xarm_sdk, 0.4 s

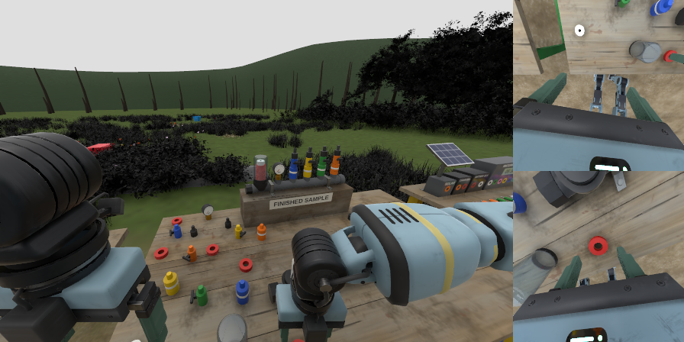R 411 -93 69, 0 0 -100, 1 -100 0, 65. L 337 180 235, 0 0 -100, 0 -100 0, 110. Base. Camera 217 0 501, 93 0 -37, 0 -100 0
right.set_servo_cartesian([411.5, -93.2, 68.7, 179.8, 0.2, 0.4])
right.set_gripper_position(505)
left.set_servo_cartesian([336.8, 180.3, 235.0, 179.9, 0.0, 0.0])
left.set_gripper_position(850)
base.move(0.0, 0.0, 0.0)

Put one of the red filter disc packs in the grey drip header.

right.set_servo_cartesian([409.8, -93.1, 45.4, 179.9, 0.1, 0.4])
left.set_servo_cartesian([336.6, 180.4, 234.9, 179.9, 0.0, 0.0])
